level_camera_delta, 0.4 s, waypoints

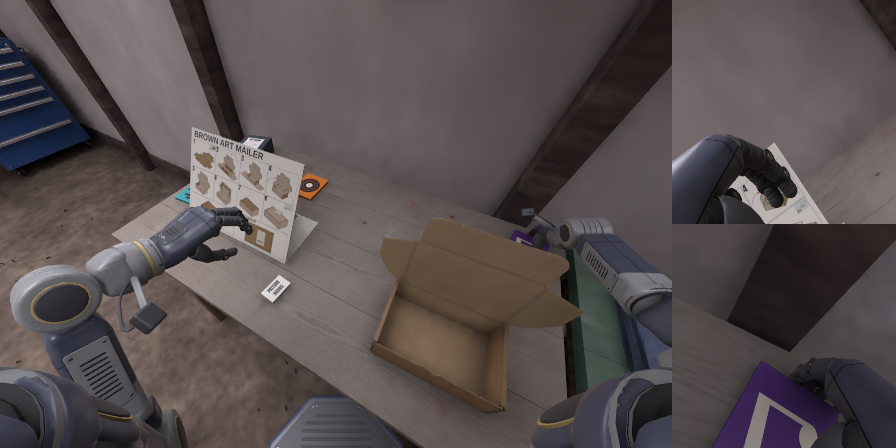R 595 613 447, -6 100 6, 65 0 76, 96, tips 16 -25 115, 21 115 119, 4 115 121, -12 115 117, -28 104 102. L -191 370 290, 33 82 47, -47 57 -67, 34, tips 14 -22 124, 23 -71 126, 7 -71 126, -10 -40 66, -22 -39 60. Base. Head 0 48. Camera 624, 0 74 67, 100 0 0

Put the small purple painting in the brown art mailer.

R490500470500499500500t499503501i500492503m500495501r500498501l500501500 L500500499500500500499t500500500i500500500m500501499r500500500l500500500 B500500500 E499500
